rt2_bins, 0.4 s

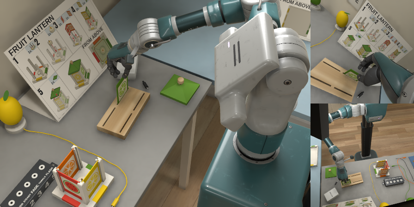R 552 -366 150, 0 1 -100, 100 2 0, 13, tips 15 33 124, 24 61 126, 6 61 125, -10 40 66, -21 39 59. Base. Camera 40 424 1092, 28 -58 -76, -90 -43 0

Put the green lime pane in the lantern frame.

0 130 124 125 127 128 128 220 128 128 128 128 128 128 128 128 128 128 128 128 128 128 128 128 128 128
